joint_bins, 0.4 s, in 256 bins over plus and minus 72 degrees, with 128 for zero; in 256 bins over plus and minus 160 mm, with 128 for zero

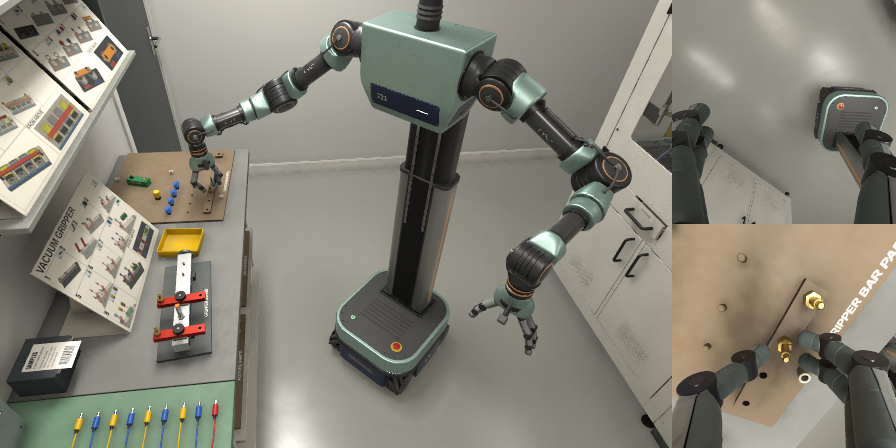R joints 19 43 50 -139 81 -14, 428 -608 50, -5 2 -100, -98 21 5, 25, tips 0 -21 145, 12 20 147, -12 21 146. L joints -13 64 100 -118 81 -81, 378 502 138, 0 0 -100, 0 -100 0, 126, tips 0 75 145, 12 -74 147, -12 -74 147. Torso joints 880. Base. Camera 1131 606 1046, -57 -48 -66, -65 76 1

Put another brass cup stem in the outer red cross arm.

129 127 125 127 125 127 22 128 133 128 128 123 128 128 124 128 128 128 128 128 128 128 255 128 128 128 128 128 128 128 128 128 128 128 128 128
